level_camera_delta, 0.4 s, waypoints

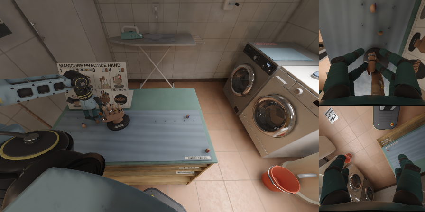R 346 176 54, 0 100 0, -88 0 48, 112, tips 19 -66 131, 19 66 131, -19 66 131, -19 -66 131. L -334 504 380, -1 100 -1, -8 1 100, 32, tips 19 24 131, 19 -24 131, -19 -14 129, -19 14 129. Base. Head 29 49. Camera 632, 0 75 66, 100 0 0

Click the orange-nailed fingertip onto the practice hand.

R500500501i500500500m500500500r500500500 L500507500500500500499i500500500m500510496r500489496 B500500500
